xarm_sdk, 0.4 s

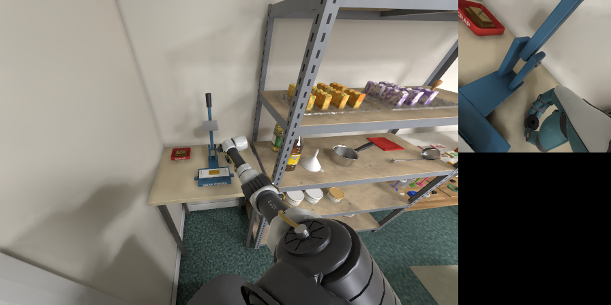R 576 -566 21, -1 0 -100, 92 -40 0, 21, tips 15 28 124, 24 63 125, 7 65 125, -10 40 63, -21 40 57. Base. Head -44 38. Camera 61 -65 658, 56 -54 -63, -69 -72 1
arm.set_servo_cartesian([576.1, -565.8, 20.6, -179.7, 0.3, 66.7])
arm.set_gripper_position(190)
arm.move_thumb(15.4, 27.7, 124.0)
arm.move_index(23.9, 63.4, 125.1)
arm.move_middle(6.7, 64.8, 125.2)
arm.move_ring(-9.9, 40.0, 62.8)
arm.move_little(-20.9, 39.5, 56.6)
base.move(0.0, 0.0, 0.0)
head.move(-43.8, 38.0)

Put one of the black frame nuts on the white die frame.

arm.set_servo_cartesian([550.7, -516.4, 63.3, -179.7, 0.3, 83.8])
arm.set_gripper_position(57)
arm.move_thumb(16.2, 40.8, 120.2)
arm.move_index(22.7, 56.3, 123.1)
arm.move_middle(6.4, 57.7, 122.9)
arm.move_ring(-9.9, 40.1, 58.8)
arm.move_little(-20.9, 40.0, 53.6)
base.move(0.1, -0.1, 0.0)
